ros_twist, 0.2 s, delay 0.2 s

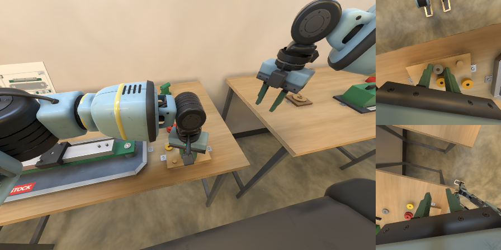R 466 -337 191, 1 1 -100, -89 -46 -1, 37. L 421 -70 38, 0 -1 -100, 45 90 0, 29. Base. Head -13 46. Camera 196 -17 440, 67 -15 -72, -22 -98 0

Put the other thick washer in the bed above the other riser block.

right_twist: {linear: {x: 0.000, y: 0.000, z: 0.000}, angular: {x: 0.00, y: 0.00, z: 0.00}}
right_gripper: {position: 0.037}
left_twist: {linear: {x: 0.000, y: 0.000, z: 0.022}, angular: {x: 0.00, y: 0.00, z: 0.00}}
left_gripper: {position: 0.000}
cmd_vel: {linear: {x: 0.000, y: 0.000}, angular: {z: 0.00}}
head: {pan: 0.00, tilt: 0.00}
